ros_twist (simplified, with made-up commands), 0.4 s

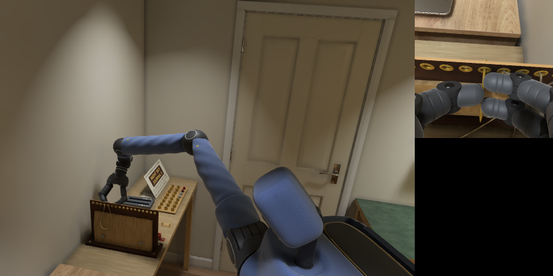R 524 -918 205, 29 63 -72, 91 -42 0, 0, tips 0 -11 160, 15 9 160, -15 8 161. Base. Camera 442 475 1073, -26 -91 -33, -97 25 7

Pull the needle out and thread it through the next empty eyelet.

twist: {linear: {x: -0.002, y: -0.006, z: 0.001}, angular: {x: -0.10, y: 0.05, z: 0.00}}
gripper: {position: 0.000}
thumb: {thumb_x: 0.000, thumb_y: 0.011, thumb_z: -0.004}
index: {index_x: 0.000, index_y: -0.009, index_z: -0.006}
middle: {middle_x: 0.000, middle_y: -0.006, middle_z: -0.004}
cmd_vel: {linear: {x: 0.000, y: 0.000}, angular: {z: 0.000}}
